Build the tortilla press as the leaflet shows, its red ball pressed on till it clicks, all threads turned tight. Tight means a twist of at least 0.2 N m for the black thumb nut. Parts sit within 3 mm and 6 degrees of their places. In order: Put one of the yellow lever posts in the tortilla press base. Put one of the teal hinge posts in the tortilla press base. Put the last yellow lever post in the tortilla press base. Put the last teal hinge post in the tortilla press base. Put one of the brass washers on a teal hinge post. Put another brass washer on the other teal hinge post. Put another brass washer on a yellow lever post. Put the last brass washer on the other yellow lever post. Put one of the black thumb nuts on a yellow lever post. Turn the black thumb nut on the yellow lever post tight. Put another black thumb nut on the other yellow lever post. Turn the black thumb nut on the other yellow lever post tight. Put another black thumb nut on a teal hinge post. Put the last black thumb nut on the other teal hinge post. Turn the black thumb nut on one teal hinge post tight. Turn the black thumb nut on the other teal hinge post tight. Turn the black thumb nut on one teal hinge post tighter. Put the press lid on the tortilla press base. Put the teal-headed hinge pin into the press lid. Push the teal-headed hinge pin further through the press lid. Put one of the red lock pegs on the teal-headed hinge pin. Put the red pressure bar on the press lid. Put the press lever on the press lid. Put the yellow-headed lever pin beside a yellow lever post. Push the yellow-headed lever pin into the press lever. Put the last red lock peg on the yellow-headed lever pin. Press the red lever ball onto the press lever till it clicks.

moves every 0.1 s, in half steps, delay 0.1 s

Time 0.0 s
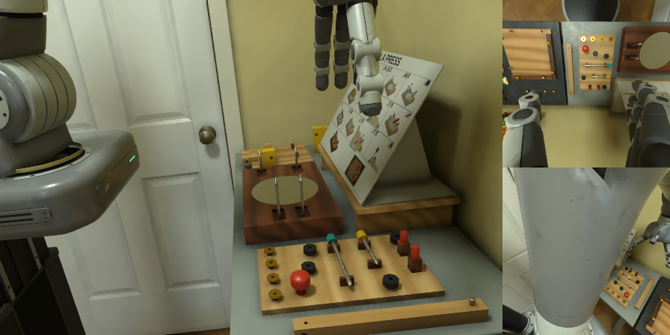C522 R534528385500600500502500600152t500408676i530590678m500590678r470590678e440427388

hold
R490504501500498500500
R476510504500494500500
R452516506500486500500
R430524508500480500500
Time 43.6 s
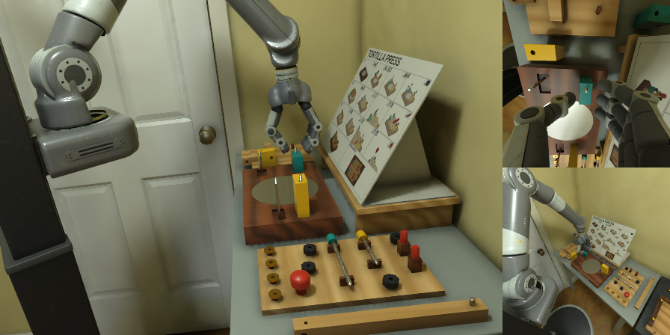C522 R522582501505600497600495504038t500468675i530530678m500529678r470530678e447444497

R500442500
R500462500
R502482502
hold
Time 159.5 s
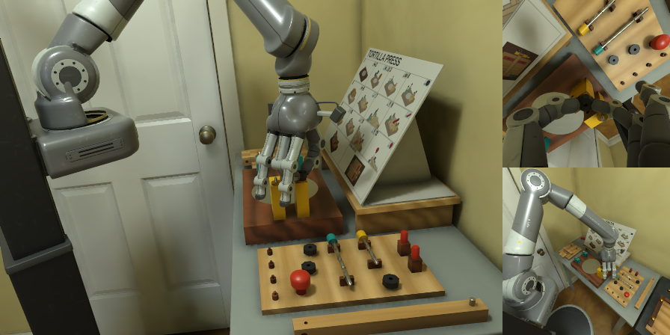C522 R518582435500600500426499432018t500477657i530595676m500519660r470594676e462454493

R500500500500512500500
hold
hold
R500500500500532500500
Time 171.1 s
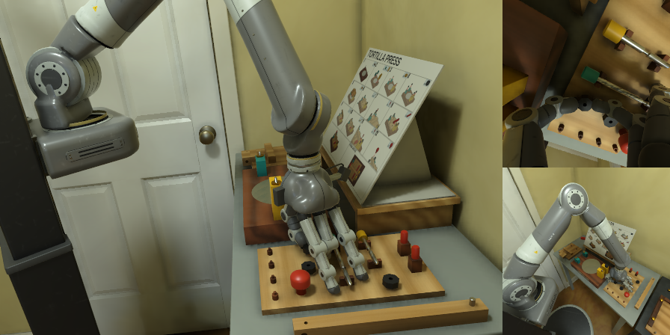C522 R518611411500600500544499410020t500475658i530612668m500518660r470612668e478463455

R495438508500478500500i500492505r500495503
R491422517500460500500r500498501
R488424525500444502500i500496502r500497501
R488436529500432502500r500497501
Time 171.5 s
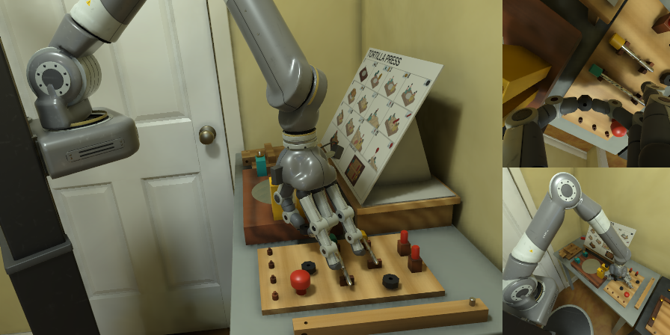C522 R516596414501600500562499422020t500475658i530601674m500518660r470605672e467451458

R488444529500426502500t500506497i500499500r500496502
R486448527500426502500i500498501r500495503
R487454531502426502500i500497501r500494503
R489460531502428502500r500496502
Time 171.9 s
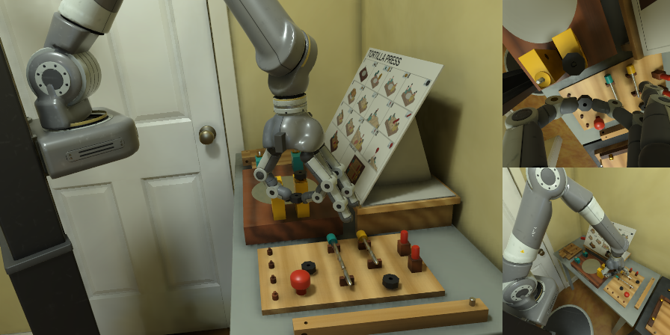C522 R513584420500600500595500468020t500475658i530599675m500518660r470600674e456441457

R486466529500428502500
R486470529500428500500i500498501r500498500
R487474531500428500500
R486478529500428500500
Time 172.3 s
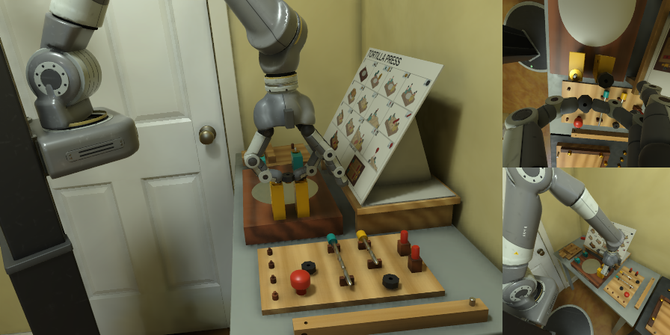C522 R511577426500600500599500517020t500475657i530596676m500518660r470597676e449437456

R486480529500426502500
R488484529500430502500
R492502521500452502500
R495518512502474500500
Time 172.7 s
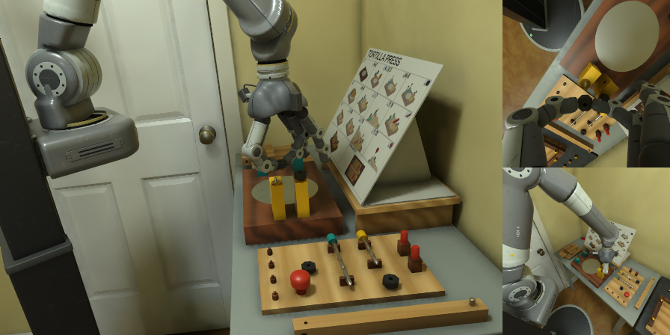C522 R508573433500600500572500570020t500475657i530595676m500518660r470595676e442433455

R498518504502490500500
R500506500500498500500
hold
hold
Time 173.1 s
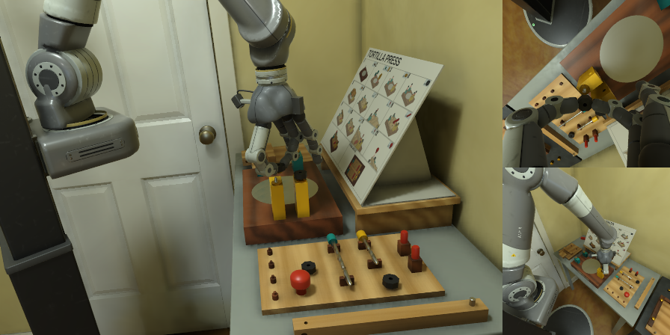C522 R507576434500600500566500575020t500475657i530595676m500518660r470595676e444434454

hold
R500500498
hold
hold
